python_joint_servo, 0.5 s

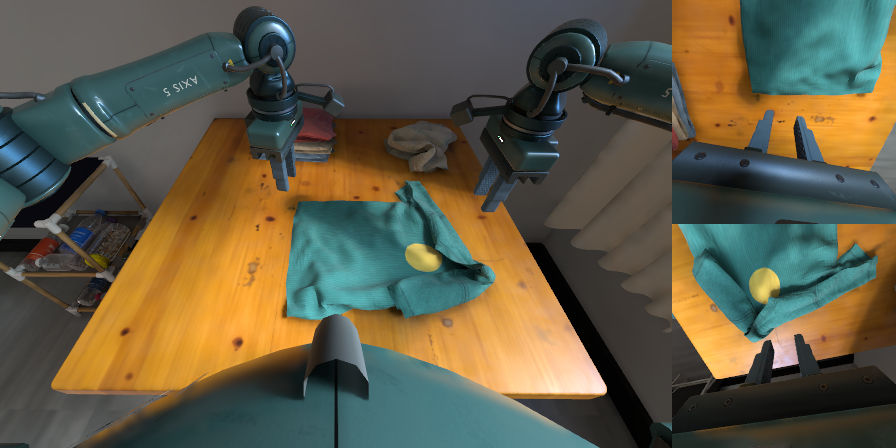R joints 97 55 -91 105 -84 93 -39, 451 -248 894, 1 2 -100, 100 -1 1, 30. L joints 87 24 -77 86 -95 102 -41, 501 88 895, 1 1 -100, -98 21 -1, 30. Torso joints 281. Base. Head 0 48. Camera 108 0 1207, 67 0 -74, 0 -100 0
right.servo_j([1.699, 0.954, -1.586, 1.834, -1.472, 1.620, -0.675])
right.gripper.move(0.030)
left.servo_j([1.514, 0.416, -1.339, 1.506, -1.654, 1.774, -0.708])
left.gripper.move(0.030)
torso.move(0.281)
base.move(0.000, 0.000, 0.000)
head.move(0.000, 0.837)

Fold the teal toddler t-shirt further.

right.servo_j([1.698, 0.936, -1.589, 1.826, -1.479, 1.623, -0.664])
right.gripper.move(0.040)
left.servo_j([1.503, 0.432, -1.332, 1.514, -1.645, 1.779, -0.681])
left.gripper.move(0.040)
torso.move(0.282)
